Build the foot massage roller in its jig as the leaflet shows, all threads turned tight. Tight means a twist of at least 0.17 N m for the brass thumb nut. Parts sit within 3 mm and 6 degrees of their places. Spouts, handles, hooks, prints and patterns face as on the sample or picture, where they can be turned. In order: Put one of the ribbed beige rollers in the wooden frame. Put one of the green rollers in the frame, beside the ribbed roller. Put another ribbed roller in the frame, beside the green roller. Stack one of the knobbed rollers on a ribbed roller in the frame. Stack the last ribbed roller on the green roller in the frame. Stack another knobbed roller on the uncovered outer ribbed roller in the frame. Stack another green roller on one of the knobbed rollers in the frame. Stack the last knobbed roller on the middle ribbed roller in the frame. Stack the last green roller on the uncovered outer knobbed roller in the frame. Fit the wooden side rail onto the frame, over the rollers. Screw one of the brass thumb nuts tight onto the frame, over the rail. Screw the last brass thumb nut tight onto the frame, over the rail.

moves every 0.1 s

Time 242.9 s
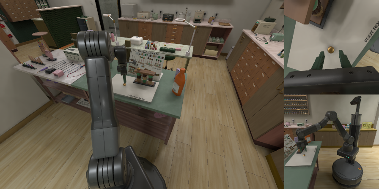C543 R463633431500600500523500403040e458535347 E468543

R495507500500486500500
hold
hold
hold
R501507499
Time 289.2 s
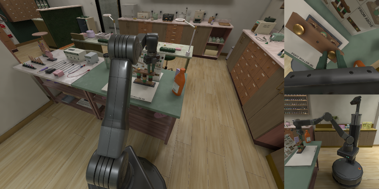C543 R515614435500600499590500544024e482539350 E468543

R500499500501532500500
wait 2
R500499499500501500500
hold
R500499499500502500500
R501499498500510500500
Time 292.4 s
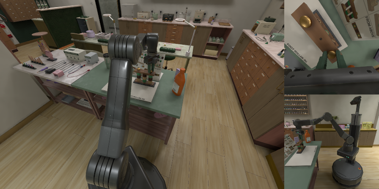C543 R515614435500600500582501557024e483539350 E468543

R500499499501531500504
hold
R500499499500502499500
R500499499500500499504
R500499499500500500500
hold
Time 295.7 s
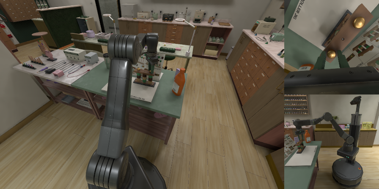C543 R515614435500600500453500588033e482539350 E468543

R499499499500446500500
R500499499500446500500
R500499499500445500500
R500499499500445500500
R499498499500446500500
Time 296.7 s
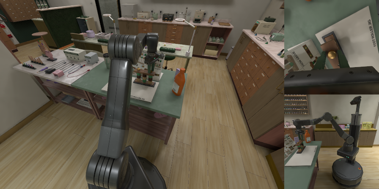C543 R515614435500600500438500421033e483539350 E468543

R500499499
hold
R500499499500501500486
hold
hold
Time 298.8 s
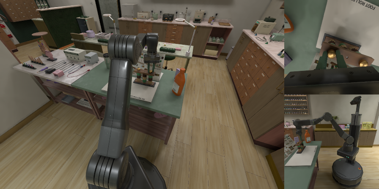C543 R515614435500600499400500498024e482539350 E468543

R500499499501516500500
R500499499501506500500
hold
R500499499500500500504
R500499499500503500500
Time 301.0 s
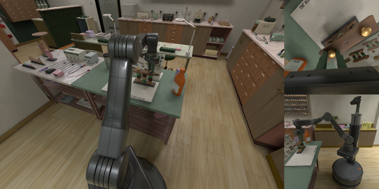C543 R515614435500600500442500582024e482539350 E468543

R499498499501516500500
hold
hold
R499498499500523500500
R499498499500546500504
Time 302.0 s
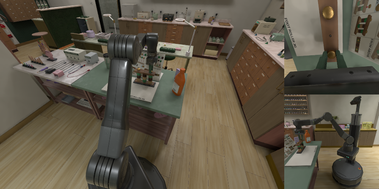C543 R515614435500600500533500594024e482538350 E468543

hold
hold
hold
R500499499500511500500
R500499499500520500500
R500499499501515500500
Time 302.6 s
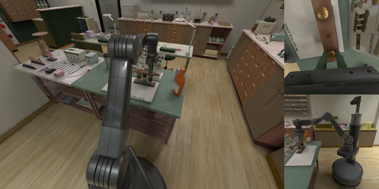C543 R515614435500600499547500588024e482539350 E468543

R500499499501506500500
hold
hold
R500499499500523500500
R500499499500546500500
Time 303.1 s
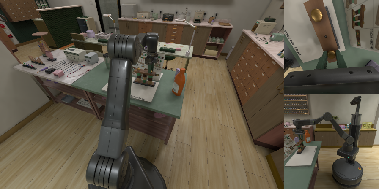C543 R515614435500600500555500583024e482538350 E468543

R500499500500554500500
R500499500500551500500
R500499499500532500500
hold
hold
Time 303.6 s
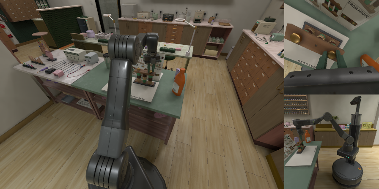C543 R515614435500600500598501522024e483539350 E468543

hold
R500499499500501499510
R500499499500501499509
hold
hold
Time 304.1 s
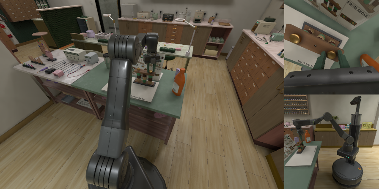C543 R515614435500600500598500521034e482539350 E468543

R500493499
R499484499
R499474495501499500540
R497465488501496500540
R495465477500491500540
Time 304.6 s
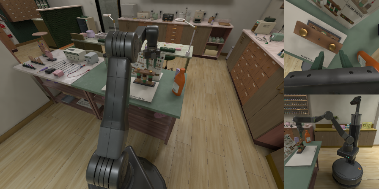C543 R514601432500600500597500525054e482535346 E468543

R492475465500485500537
R490484458500482500500
R490488456500482500500
R491491462499484500500
R493493471499488500500
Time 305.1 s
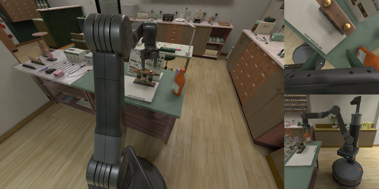C543 R510594411500600500584500553080e478521327 E468543

R496495482500493500500
R498497492500497500500
hold
hold
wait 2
R500500499
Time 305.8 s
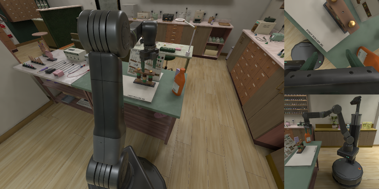C543 R509593408500600500582500557080e477519323 E468543

hold
hold
hold
hold
hold
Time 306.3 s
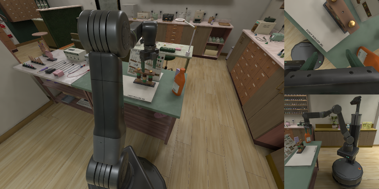C543 R509594408500600500582500557080e477519323 E468543

hold
hold
hold
hold
hold
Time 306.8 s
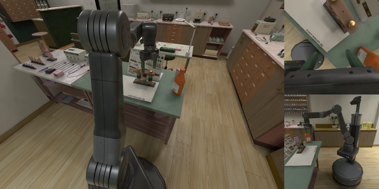C543 R509594408500600500582500557080e477519323 E468543

done
